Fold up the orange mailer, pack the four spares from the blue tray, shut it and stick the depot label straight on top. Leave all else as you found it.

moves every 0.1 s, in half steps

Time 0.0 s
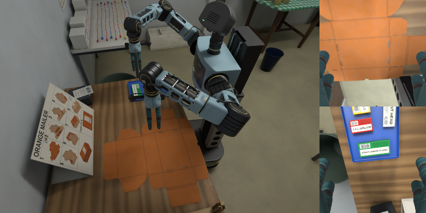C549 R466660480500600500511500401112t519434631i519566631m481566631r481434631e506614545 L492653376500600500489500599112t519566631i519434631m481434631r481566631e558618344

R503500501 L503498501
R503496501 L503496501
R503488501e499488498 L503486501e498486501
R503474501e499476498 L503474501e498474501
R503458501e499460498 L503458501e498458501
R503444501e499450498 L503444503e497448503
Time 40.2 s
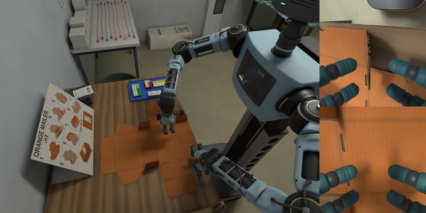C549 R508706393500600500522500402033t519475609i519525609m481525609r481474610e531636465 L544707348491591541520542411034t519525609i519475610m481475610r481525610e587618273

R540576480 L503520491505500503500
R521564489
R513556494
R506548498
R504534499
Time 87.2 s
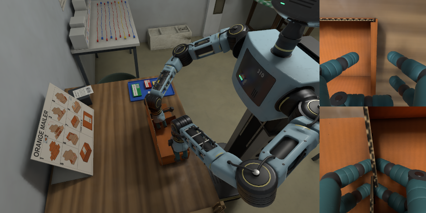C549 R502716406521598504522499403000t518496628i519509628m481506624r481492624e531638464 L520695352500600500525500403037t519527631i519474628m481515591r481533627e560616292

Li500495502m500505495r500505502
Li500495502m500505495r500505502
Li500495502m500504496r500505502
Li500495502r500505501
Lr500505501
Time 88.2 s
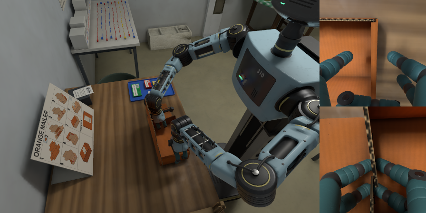C549 R502716406521598504522499403000t518496628i519509628m481506624r481492624e531638464 L520696352500600500525500403045t519527631i519466631m481521585r481544631e560616292

L500550500
L500554500
L502548499
L503540501
L501532502
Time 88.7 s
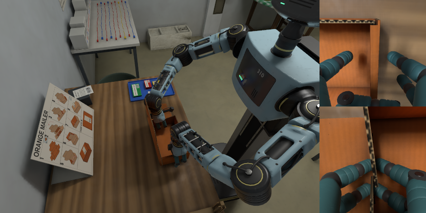C549 R502716406521598504522499403000t518496628i519509628m481506624r481492624e531638464 L520706352500600500525500403045t518527631i519466631m481521585r481544631e560621294

L500526500
L500518500
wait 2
Lm500499504
Lm500498507
Lm500498508
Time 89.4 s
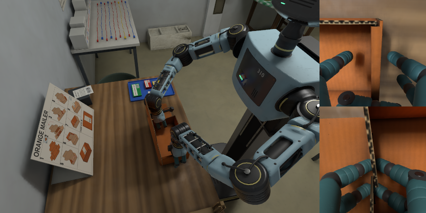C549 R502716406521598504522499403000t518496628i519509628m481506624r481492624e531638463 L520708352499600500525500403045t519527631i519466631m481521582r481544631e560623295

Lt500492500i500507500m500497509
Lt500485499i500506502
Lt500480495i500514498m500497509
Lt500480493i500514497
Lt500481491i500514497m500498508
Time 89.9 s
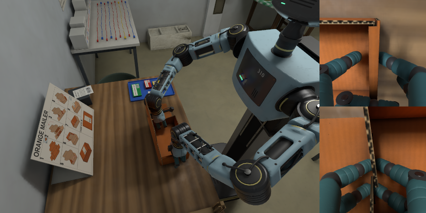C549 R502716406521598504522499403000t518496628i519509628m481506624r481492624e531638463 L520708352499600500525500403015t519511629i519480630m481520584r481544631e560622294

Lt500479488i500513496m500499506
Lt500479487i500513495m500501504
Lt500479487i500513494m500503501
Li500512494m500505499
Li500512494m500505499
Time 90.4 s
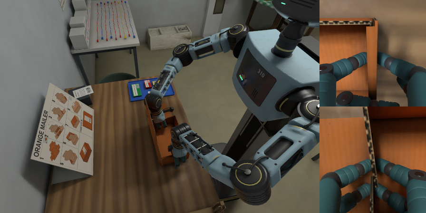C549 R502716406521598504522500403000t518496628i519509628m481506624r481492624e531638463 L520708351499600499524499403004t519509628i519489627m481520582r481544631e560622294

Li500512494m500505499
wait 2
L499510504
L499514504
L499516504
L501520504
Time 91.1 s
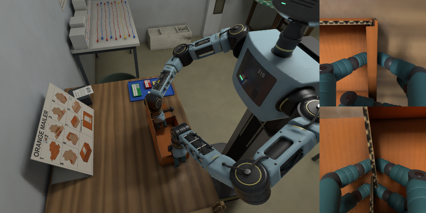C549 R502716406521598504522500403000t518496628i519509628m481506624r481492624e531638463 L520708352499600499523499403004t519509628i519489627m481523579r481544631e560623295

L501524504
L501528504m500497508
Lm500497510
Lm500497510
Lm500497510
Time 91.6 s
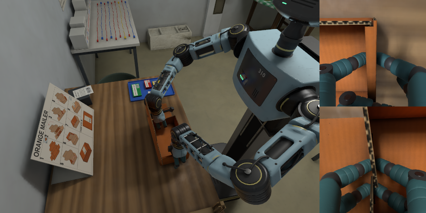C549 R503716406521598504522500402000t518496628i519509628m481506624r481492624e531638463 L520709351499600499524500403003t519508627i519488627m481521578r481544631e560623295

hold
Lm500497510
hold
Lt500495497i500495500m500499507
Lt500512500i500495498m500498508
Lt500510498i500495498m500497509
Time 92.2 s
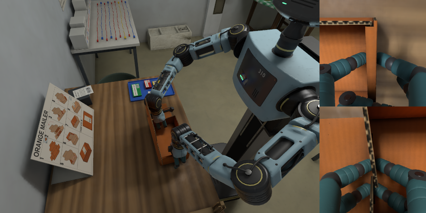C549 R503716406521598504522500402000t518496628i519509628m481506624r481492624e531638463 L520709352498600500524501403009t519511627i519486626m481522577r481544631e560623294

Lt500510498i500494498m500497510
Lt500509500i500491500m500497510
Lt500504502i500490501
Lt500500502
Li500496501
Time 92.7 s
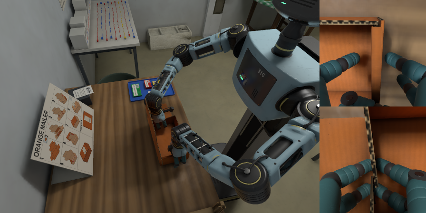C549 R503716406521598504522499403000t518496628i519509628m481506624r481492624e531638463 L519709353498600500525501403031t519522627i519475626m481523576r481544631e560623295

Lt500498501
hold
hold
Lt500492503i500505502
Lt500488500i500511498
Lt500484496i500513496
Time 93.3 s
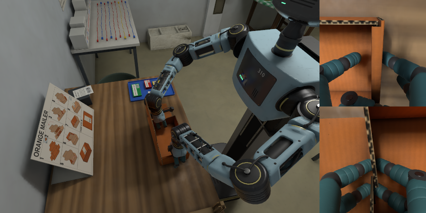C549 R503716406521598504522499403000t518496628i519509628m481506624r481492624e531638463 L519709352498600500525500403018t519514630i519480626m481523576r481544631e560623295

Lt500481492i500513496
Lt500479488i500512495
Lt500479488i500511495
Lt500479488i500511495m500497510
Li500511493
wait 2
R503506503 L502510499
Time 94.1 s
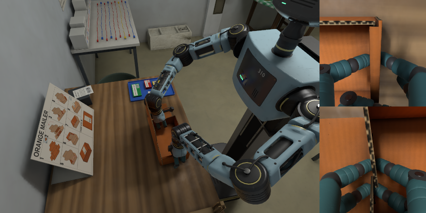C549 R503716406521598504522499403000t518496628i519509628m481506624r481492624e531638463 L519709352497600499524500403004t519511629i519491622m481522577r481544631e560623295

R504502501 L503502497
R507500489 L506500487e505492490
R510500473 L510500473
R514500461 L513502462m500499507
R516502454 L514502455i500513492m500499507
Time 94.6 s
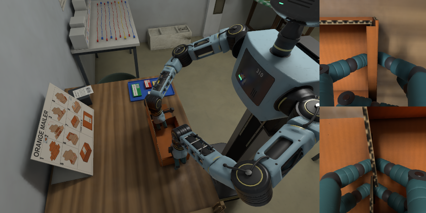C549 R503716403521598504522500402000t518496628i519509628m481506624r481492624e531638462 L520709349498600499524499403004t519509628i519489623m481521579r481544631e561622292

R513502464 L511502465
hold
Lm500498508
hold
hold
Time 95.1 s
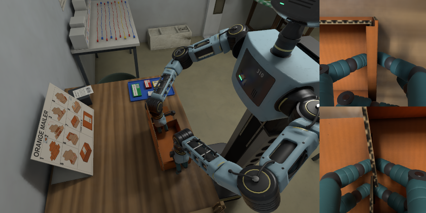C549 R504716399521598505522500402000t518496628i519509628m481506625r481492624e531639458 L521708345498600499524500403004t519509628i519489623m481520580r481544631e564621289

R506496498t501493500i500510501m500519504r500482504 L502508499
R506492498t501478502i500508500m500512503r500491502 L500510500
R504492499t500487500i500495495m500500498r500503496
Ri500491494m500492495r500510494 L500510500
Rt500502497m500491494r500509494
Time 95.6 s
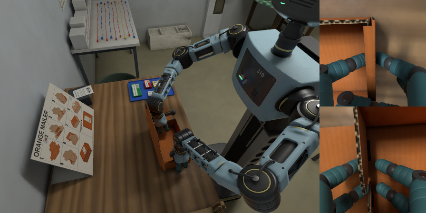C549 R505715399522598505522500402011t518481628i519509625m481510624r481490623e531638459 L521708345498600500524500403004t519508628i519488623m481520580r481544631e563621290

R499494498t500502494i500497493m500496492r500504492
R501466497t500506481i500497473m500495474r500505475
R502432499t500510474i500497474m500494475r500507476e487468517
R500406500t500507483i500500486m500496485r500505486
R502398506498500501500t500517493i500490498m500486495r500514497
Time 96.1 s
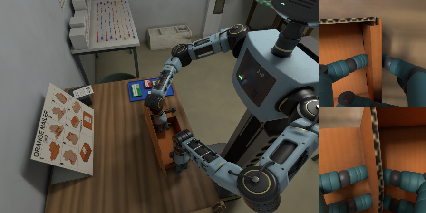C549 R505707398521598505522500402000t518489606i519505603m481508605r481493603e529635461 L521709344499600500525500403002t519508627i519489622m481520580r481544631e564621290

R506420523490500508500t500514501i500491503m500487500r500512502 Lm500500505
R509450546480500515500t500511501i500491501m500488498r500510501 Li500512494m500501504
R513476570472498522500m500488494 Lm500502503
R513492589464498525500t500507496i500489494r500509495
R505504608460500520500m500488491r500508496 Lm500503502
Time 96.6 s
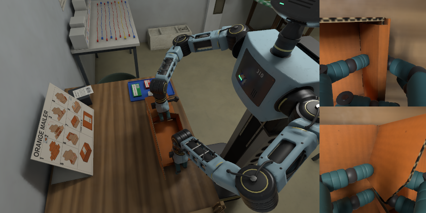C549 R505697406511599492523490403001t518494613i519511615m481510616r481495611e533631479 L521709345500600500524500403002t519508628i519489621m481520582r481544631e563622290

R495518622458500512500i500487492m500488491 Li500512495m500504501
R481538627459500503500m500493495r500504498
R469558627461498498500i500480488
R462574614466496494500t500493500i500496492m500505497r500492500
R464586592473498494500t500491499i500504494m500505495r500491498 Lm500499506
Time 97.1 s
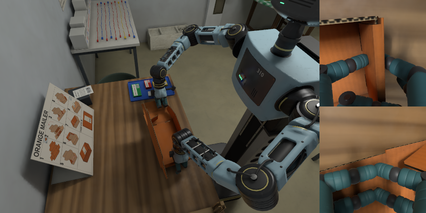C549 R502704429509594466523465409000t519497610i519509614m481508614r481495611e548629499 L521709345500600499524499403003t519507627i519489621m481522581r481544631e563621290

R474580560t500481500i500516495m500516496r500481499 Lm500497509
R487568530t500485499i500515498m500515498r500481499 Lm500496510
R498556507496500501500t500486499m500512499r500487500e495518485 Lm500496510
R503548497t500488500r500494500
R504534492t500492500 Li500514493m500498508
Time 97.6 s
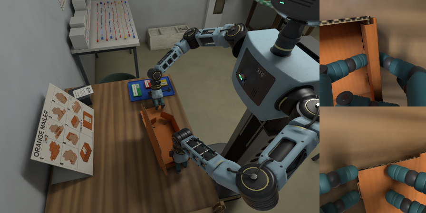C549 R498718436511590459522457412032t518475609i519524609m481524610r481475609e548634498 L521709346499600499524499403003t519507627i519488622m481519581r481544631e563621290

Rt500497500
Rt500499500
Rt500499501
hold
Rt500498502i500501501
R503498495r500498502
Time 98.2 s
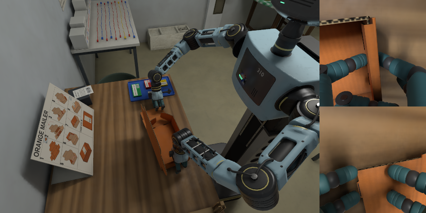C549 R498720436510591459522458412032t518476608i519524609m481525609r481476608e548634497 L521709346499600499524499403003t519507627i519488622m481519582r481544631e563621290

R501464496502498499500i500502501 L504506499501496497500
R499426492504496501500t500498502r500498502 L503506501501492497500
R489398480512490504500r500499500 L504506505502490499500
R485394463520484508500i500499500 L503506509502490499500
R485406444528482509500r500501499 L503504514502490499500
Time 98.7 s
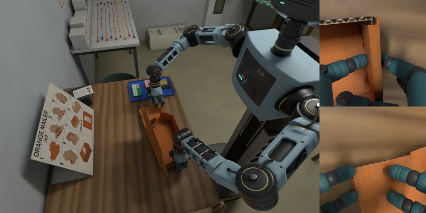C549 R497707434510593464527463411036t518473611i519526610m481525609r481473611e547630499 L521709346499600499528499404003t519508628i519489622m481519582r481544631e563622290

R493424424535484509500 L501504516504490499500
R514444404539490510500t500501499r500503497 L500500519504488499500m500503501
R533464390538494513500t500503497i500502502r500505495 L499500522502488499500m500505500
R535480404529496511500t500507494i500506505m500504504r500508492 L499498522m500505499
R519490443t500504497r500504496e469498458 Lt500480489i500510494m500503500
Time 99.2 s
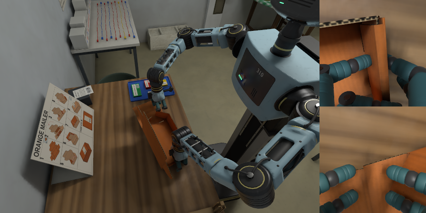C549 R498697420507599485535483408033t518473611i519523608m481523608r481474611e538629488 L521709348500600500534500406002t519510628i519492620m481522582r481544631e562622292

R509492478508500506500t500501499i500501501r500501500 Lt500482490i500513493m500501504
Rr500499501 Lm500497506
L503500503
hold
Lm500496504
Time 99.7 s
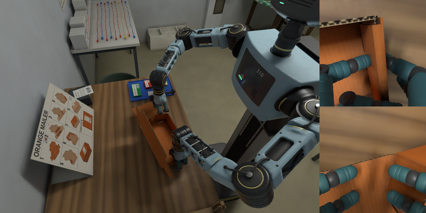C549 R500696416504599490535489407033t518475609i519525610m481525610r481475609e536628486 L521709349500600499535499406002t519510628i519492620m481522582r481544631e561622292

L502500499502500499500m500496505
R502500499 Lt500495497i500499500m500496506
Lt500509500i500492501m500496509
L504502499t499515501i500488504
Lt499517502i500488504m500499507
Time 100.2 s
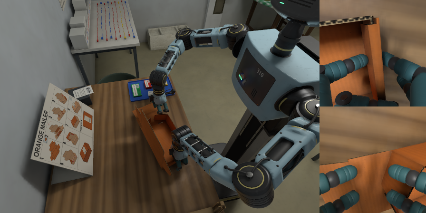C549 R500696416504599490535489407033t518475609i519525610m481525610r481475609e536628486 L521709349500600500535500406010t519513628i519487621m481519584r481544631e561622292

Lt500504501i500487503m500501504
Lt500495500i500488502m500503502
Lt500492500i500493501m500504501
Lt500494500m500504500
Lm500503501
